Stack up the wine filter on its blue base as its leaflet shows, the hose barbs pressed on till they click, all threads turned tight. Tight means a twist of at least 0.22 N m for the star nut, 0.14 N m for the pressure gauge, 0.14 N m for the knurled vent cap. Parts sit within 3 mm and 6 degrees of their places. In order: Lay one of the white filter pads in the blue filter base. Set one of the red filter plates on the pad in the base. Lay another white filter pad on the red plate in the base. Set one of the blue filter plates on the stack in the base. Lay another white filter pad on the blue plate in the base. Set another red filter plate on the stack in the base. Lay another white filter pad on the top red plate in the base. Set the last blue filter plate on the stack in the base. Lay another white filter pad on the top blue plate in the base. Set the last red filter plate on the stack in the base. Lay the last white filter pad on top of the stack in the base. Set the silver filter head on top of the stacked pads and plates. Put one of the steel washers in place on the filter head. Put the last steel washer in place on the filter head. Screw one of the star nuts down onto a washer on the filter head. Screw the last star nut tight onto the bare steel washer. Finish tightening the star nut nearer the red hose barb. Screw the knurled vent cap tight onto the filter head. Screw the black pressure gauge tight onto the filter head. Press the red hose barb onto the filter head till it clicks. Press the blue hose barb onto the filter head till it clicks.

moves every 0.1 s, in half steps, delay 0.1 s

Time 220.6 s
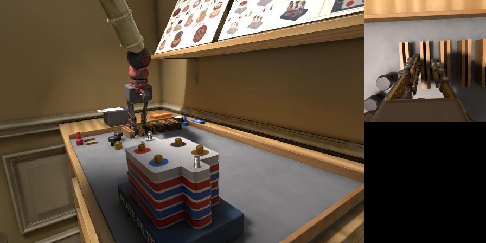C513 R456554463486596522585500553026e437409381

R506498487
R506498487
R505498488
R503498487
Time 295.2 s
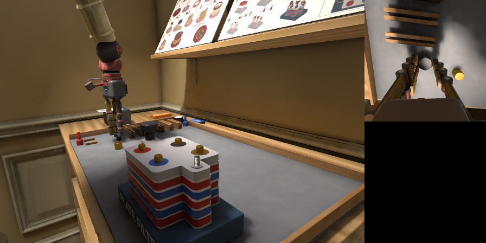C513 R441550445500600500565500424032e424395385

R506446484500478500500
R515434468500458500500
R525428447500446500500
R533428433500442500500
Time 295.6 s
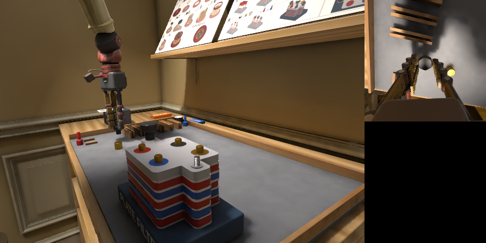C513 R443541442500600500576500435032e424387381

R539436420497444500500
R544442414497448500500
R548450406497452500500
R549456402499456499500
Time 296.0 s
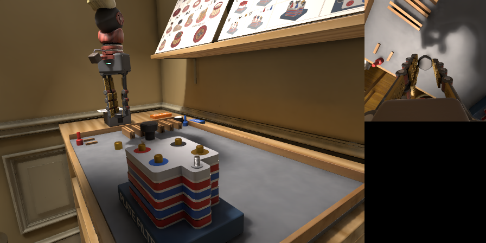C513 R452527425500600501596500473032e429369367

R548460401499458499500
R549464399499460499500
R549466399499462499500
R552468399497462500500
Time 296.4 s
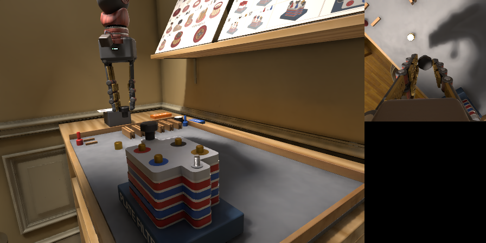C513 R460520407500600501600500499032e433362357

R550472398497462500500
R552474399499464499500
R552476396499464499500
R552478396499464499500
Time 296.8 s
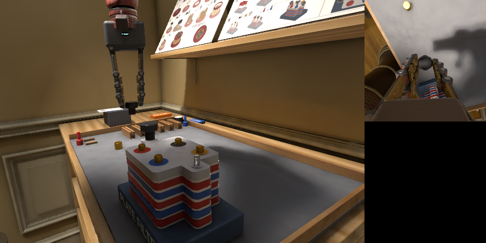C513 R472514384500600501596500528032e440353341

R552480396497464500500
R552482396499464499500
R553484398499462499500
R553488395499460499500
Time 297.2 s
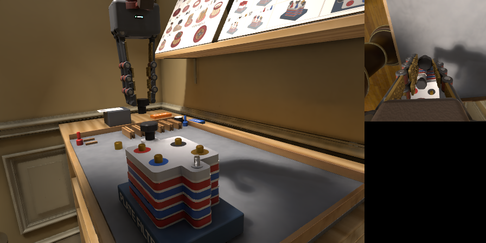C513 R481511366500600501587500549032e443350332

R553490395497460500500
R553492395499458499500
R555492396499454499500
R552496396499450499500
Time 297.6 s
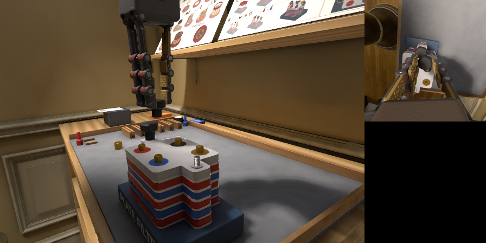C513 R492509345500600501570500572032e449348319

R549502399499446499500
R547506408499442499500
R538512427499442499500
R528514447499446499500
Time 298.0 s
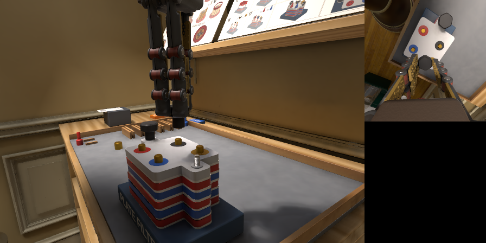C513 R503510323500600501533499594032e456349307

R515518468499458499500
R507518480499472499500
R502512491499486499500
R501502496
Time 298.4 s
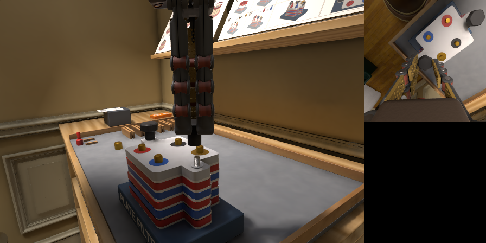C513 R505513317500600500508500600032e459351305

hold
hold
hold
R499502499
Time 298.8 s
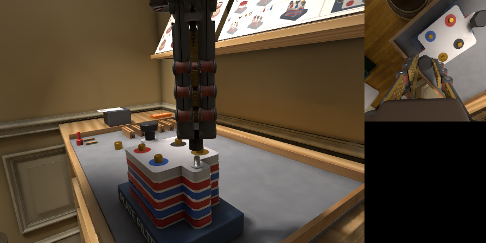C513 R506514316500600500506500600032e459351305

R500506497
R500508497
R500508497
R497508497
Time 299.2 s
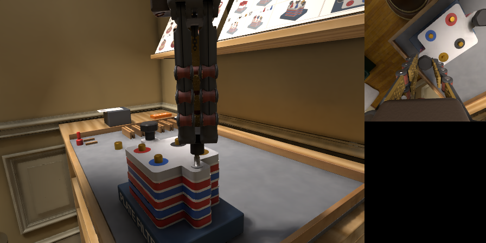C513 R506516316500600500506500600032e461353305

R496508499
R496506499
R499508499
R499508499
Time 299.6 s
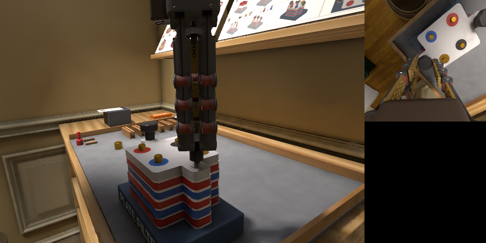C513 R506518316500600500506500600032e462354305

R499508499
R499498499
hold
hold
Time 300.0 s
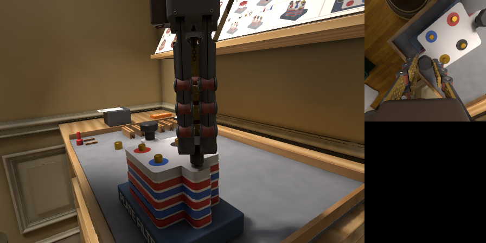C513 R506519316500600500506500600032e462355305

hold
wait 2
R499498499500548500500
R499498499500598500500
R499498499500624500500
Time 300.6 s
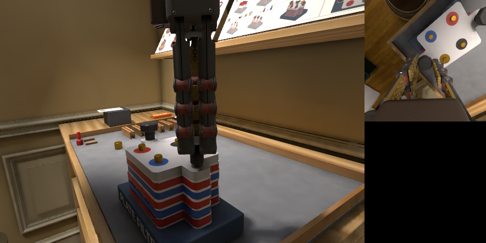C513 R506519316500600500517500599032e462355305

R499498499500624500500
R499498499500624500500
R499498499500624500500
R499498499500624500500
